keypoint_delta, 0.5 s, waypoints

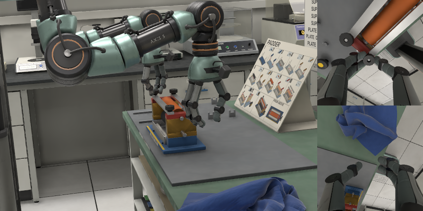R 97 316 1192, 0 100 0, -84 0 -55, 36, tips 0 -27 145, 12 26 147, -12 26 147. L -33 357 1744, 0 100 0, -60 0 -80, 16, tips 0 16 145, 12 -16 146, -12 -17 146. Base. Camera 1332, -1 23 97, 100 5 0

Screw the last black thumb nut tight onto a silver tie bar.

R500500500t500501500i500500500m500500500 L499500503501500533499500466t500476488i500518493m500519492 B500500500
